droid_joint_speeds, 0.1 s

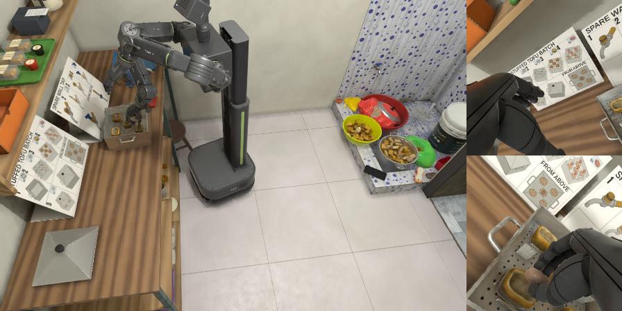R joints 109 -1 -122 102 68 -73 125, 478 59 132, 1 0 -100, 97 -24 0, 15, tips 13 25 105, 20 53 105, 5 53 105, -8 34 52, -18 33 47. L joints 151 39 -122 108 104 -70 62, 487 143 436, 0 0 -100, -100 0 0, 81, tips 13 10 103, 18 -89 104, 3 -90 105, -11 -90 102, -24 -88 86. Torso joints 740. Base. Camera 476 1242 1266, -25 -55 -80, -91 42 0

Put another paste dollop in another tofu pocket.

[-0.25, 0.05, 0.03, -0.09, -0.13, -0.02, -0.06, 0.99, 0.000, 0.000, 0.000, 0.000, 0.000, 0.000, 0.000, 0.000, 0.000, 0.000, 0.000, 0.000, 0.000, 0.000, 0.000, 0.00, 0.00, 0.00, 0.01, -0.01, 0.01, 0.01, 0.00, 0.000, 0.000, 0.000, 0.000, 0.000, 0.000, 0.000, 0.000, 0.000, 0.000, 0.000, 0.000, 0.000, 0.000, 0.000, 0.003, 0.000, 0.000, 0.00]
